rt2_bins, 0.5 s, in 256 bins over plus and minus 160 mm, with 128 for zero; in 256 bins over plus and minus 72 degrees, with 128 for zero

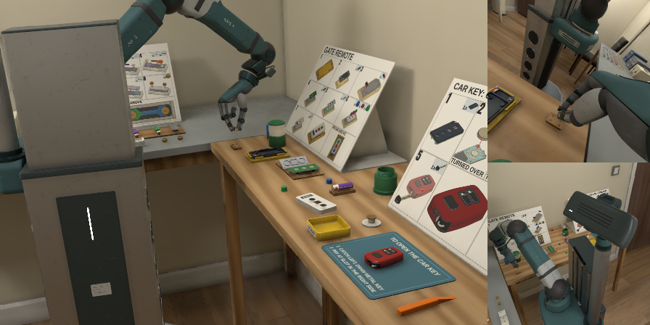R 216 -395 68, -25 0 -97, -14 99 4, 0, tips 15 36 125, 16 56 126, 6 44 68. Base. Camera -1417 -207 514, 94 -12 -32, -15 -99 -7

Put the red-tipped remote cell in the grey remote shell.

0 128 128 128 128 128 128 255 128 128 128 128 128 128 128 128 128 53 128 128
